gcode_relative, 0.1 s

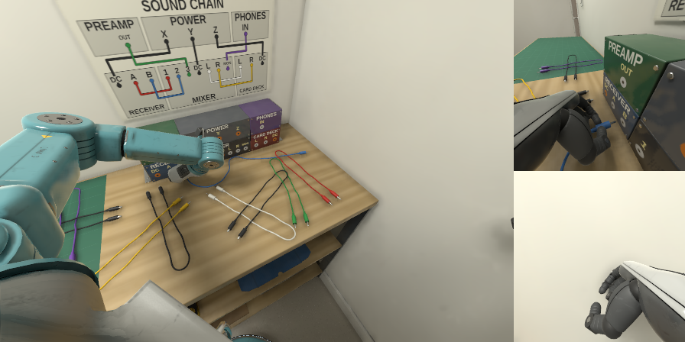R 524 -275 241, 67 47 -58, 71 -63 31, 11, tips 18 29 106, 18 65 107, 6 44 74. L 447 478 27, 45 42 -79, 81 -56 17, 0, tips 19 -38 107, 18 -60 108, 7 -45 62. Base. Head 28 45. Camera 153 38 512, 62 33 -71, 47 -88 0

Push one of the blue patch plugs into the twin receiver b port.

T1 G91 G1 X0.0 Y0.0 Z0.0 A0.0 B0.0 C0.0 S11.4
T2 G91 G1 X1.3 Y0.8 Z-1.5
